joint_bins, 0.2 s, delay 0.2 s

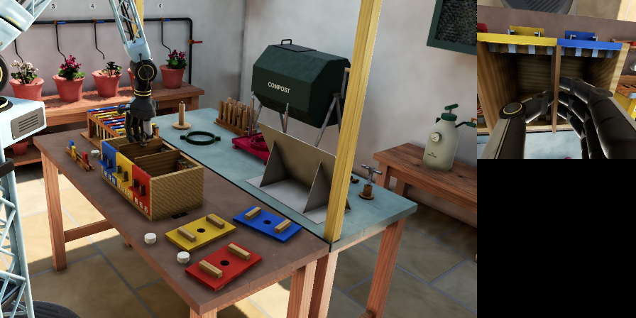R joints 30 38 -2 124 21 19 -104, 527 -255 184, 6 8 -100, 60 79 10, 2, tips 0 -15 175, 30 11 178, 0 11 178, -30 11 178. Torso joints 617. Base. Camera -967 -970 832, 90 20 -40, 25 -97 7

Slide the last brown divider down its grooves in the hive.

128 128 128 128 128 128 128 9 128 127 128 128 129 128 128 128 128 128 128 128 128 128 128 128
